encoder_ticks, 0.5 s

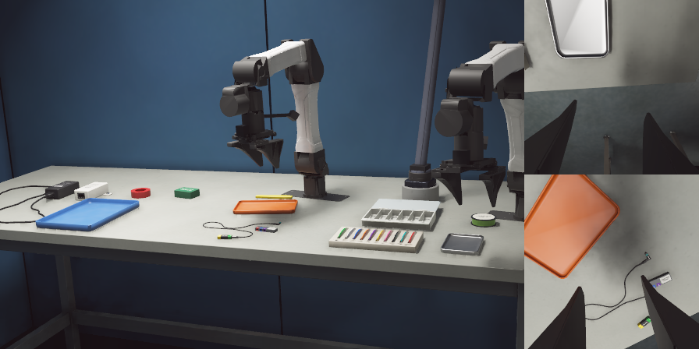R joints -3 2 97 81 89 10, 298 -300 147, 0 3 -100, 22 97 3, 57. L joints 6 19 80 76 94 3, 397 272 127, 10 5 -99, 5 100 6, 67. Camera 1815 688 527, -81 -54 -22, -54 84 -5
2014,2073,3146,2974,3055,2162,57,2118,2268,2955,2908,3112,2079,67

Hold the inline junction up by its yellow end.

2013,2342,2891,2900,3118,2486,40,2380,2153,3136,2668,3314,2073,58
